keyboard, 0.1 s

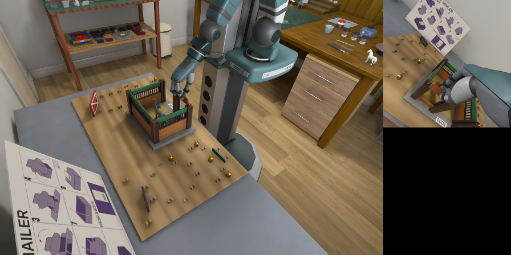R -5 497 671, 1 100 0, -82 1 -57, 0, tips 15 39 124, 24 54 125, 7 55 125. Base. Camera 653, 4 70 71, 100 -6 0

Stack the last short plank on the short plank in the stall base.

> f1 s1 x1
